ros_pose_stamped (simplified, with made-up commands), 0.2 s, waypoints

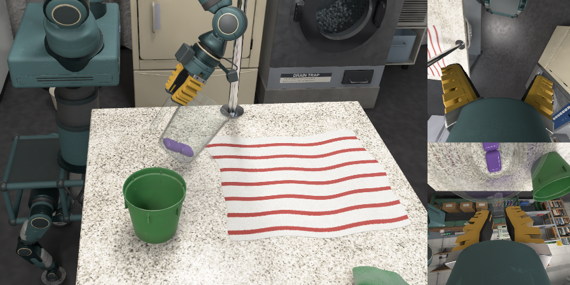R 320 -515 215, -59 -15 -79, 25 -97 0, 18. L 393 -18 460, 0 0 -100, 0 100 0, 87. Camera 239 -1486 848, 14 77 -62, 99 -13 6
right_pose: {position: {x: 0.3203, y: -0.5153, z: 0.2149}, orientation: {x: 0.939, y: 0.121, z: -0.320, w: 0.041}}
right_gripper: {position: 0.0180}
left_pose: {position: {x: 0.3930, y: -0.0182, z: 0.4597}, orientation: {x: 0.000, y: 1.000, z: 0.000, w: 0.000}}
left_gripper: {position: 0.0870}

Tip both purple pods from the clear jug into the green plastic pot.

right_pose: {position: {x: 0.3167, y: -0.5158, z: 0.2054}, orientation: {x: 0.942, y: 0.121, z: -0.311, w: 0.039}}
right_gripper: {position: 0.0078}
left_pose: {position: {x: 0.3929, y: -0.0182, z: 0.4597}, orientation: {x: 0.000, y: 1.000, z: 0.000, w: 0.000}}
